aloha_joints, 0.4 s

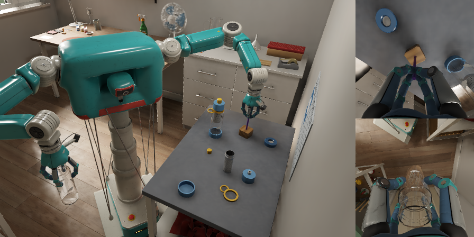R joints 55 65 -45 115 -96 99 -108, 414 -299 152, 0 0 -100, 96 -27 0, 51, tips 0 -32 122, 32 0 122, 0 32 122, -32 0 122. L joints 48 100 -64 103 -83 72 -39, 364 543 116, -2 3 -100, 57 -82 -4, 1, tips 0 6 121, 7 0 122, 0 -8 122, -7 0 122. Torso joints 465. Base. Camera 1106 -218 810, -73 37 -58, 44 90 1
[0.843, 1.741, -1.116, 1.803, -1.454, 1.249, -0.675, 0.01, 0.000, 0.006, 0.121, 0.007, 0.000, 0.122, 0.000, -0.008, 0.122, -0.007, 0.000, 0.122, 0.953, 1.141, -0.790, 2.002, -1.673, 1.727, -1.878, 0.40, 0.000, -0.032, 0.122, 0.032, 0.000, 0.122, 0.000, 0.032, 0.122, -0.032, 0.000, 0.122, 0.465, 0.000, 0.000, 0.000]

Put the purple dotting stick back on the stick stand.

[0.831, 1.728, -1.122, 1.797, -1.467, 1.231, -0.671, 0.00, 0.000, -0.012, 0.108, -0.023, -0.003, 0.096, 0.000, 0.022, 0.097, 0.023, -0.003, 0.096, 0.954, 1.141, -0.789, 2.002, -1.672, 1.728, -1.877, 0.29, 0.000, -0.001, 0.107, -0.010, -0.004, 0.096, 0.005, -0.007, 0.100, 0.006, -0.004, 0.100, 0.465, 0.000, 0.000, 0.000]
